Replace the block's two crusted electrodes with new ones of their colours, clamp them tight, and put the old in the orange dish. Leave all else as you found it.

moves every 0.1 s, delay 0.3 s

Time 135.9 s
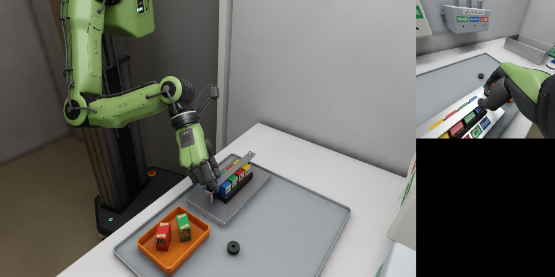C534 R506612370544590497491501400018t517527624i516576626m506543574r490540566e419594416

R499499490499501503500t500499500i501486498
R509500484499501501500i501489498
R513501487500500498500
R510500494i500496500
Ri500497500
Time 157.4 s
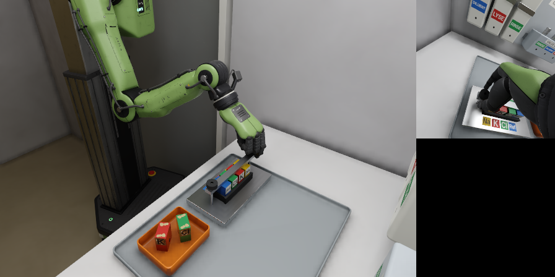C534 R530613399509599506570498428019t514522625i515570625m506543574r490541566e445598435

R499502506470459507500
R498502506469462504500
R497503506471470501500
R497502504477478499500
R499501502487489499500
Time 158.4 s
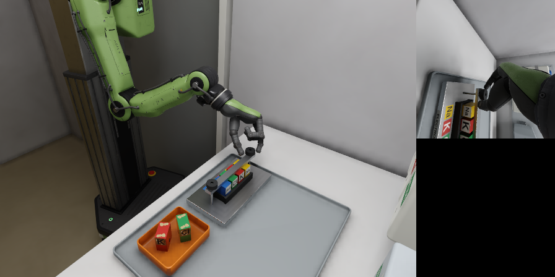C534 R530613400514576437598500522020t515522625i515571625m506543574r490541566e438603445

Rt500506500
Rt500499500i500496500
Rt501507498i501495498
Rt502518495i503485495m500500497r500500497
Rt503528490i504476490
Ri504475490m500500497r500500497
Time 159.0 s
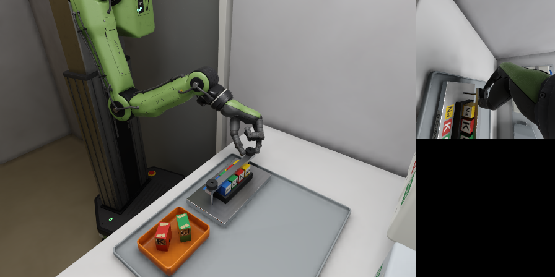C534 R530613400514576437598500522014t515526625i515566626m506543574r490541566e438603445

R501500500502502500500t503527490i503475490m500500497r500500497
R502499499511510501500t502519494i501483494m500500497
R503498497520519501500t502522493i501480493m500500497r500500497
R503497495528529500500t502513496i502488497m500500497r500500497
R502497494531535498500t503517495i502486496m500500497
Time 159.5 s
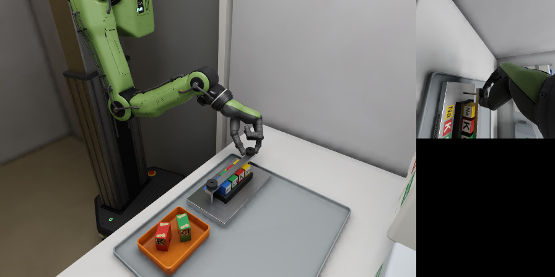C534 R530613400511580441599499517010t515529624i515564625m506544569r490541561e440603445

R501498494530540494500t503519494i502483494m500500497r500501497
R500498494527542490500t503522493i503479493m500500497
R499499495525542486500t503519494i503482494m500501498
R497499495523542482500t502512497i502489497m500501498r500501499
R495500497521541477500i501490497
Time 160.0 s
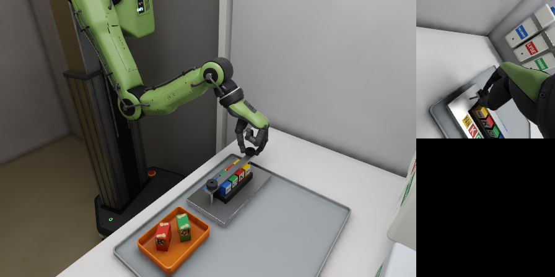C534 R530613399495599488590499456010t515529624i515565625m506544565r490541557e449597437

R494501497519537475500m500501499r499501499
R494502498515530475500
R495501499511522478500t502515496i501486496
R496501499506512487500t502517495i502484495
Rt502520493i502481493
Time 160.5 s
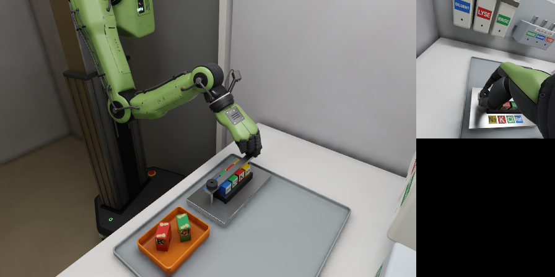C534 R530613399535592515543499410011t515529624i516565625m506545562r489543556e438600436

R499500500t502523492i503479492
R499500500500500500500t502526491i503477491
R498500500t502527490i504476491
hold
Rt501519493i503483494
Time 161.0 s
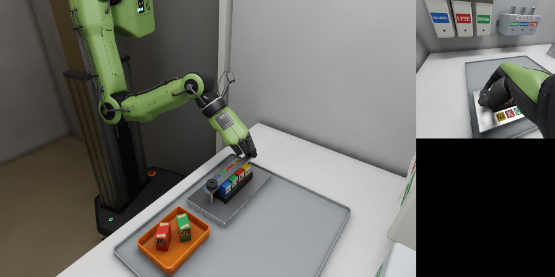C534 R530613399547587516533500406010t516529624i515564625m506545562r489543555e434602436

Rt500506499i501495499
R498499500t500499500i500501500
Rt500498500i500502500
R500499500499498503500t500497500i500503500
R502499501495491510500t500497500i500503500
R504499501491483518500
R506499501486473524500t500497500m500499502r500499502
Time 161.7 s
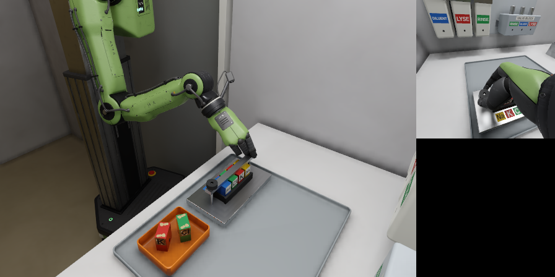C534 R530613399548586516533500405014t517527625i515566625m506545562r489543555e433602436

R506499502482465526500t499498500m500498507r500499505
R505499503479460524500i500501500m500498507r500499506
R503499504478458520500m500499507r501499505
R501500505475457516500t499500500i500501500m500500505r501499505
R500501506473457512500m500501503r501499504
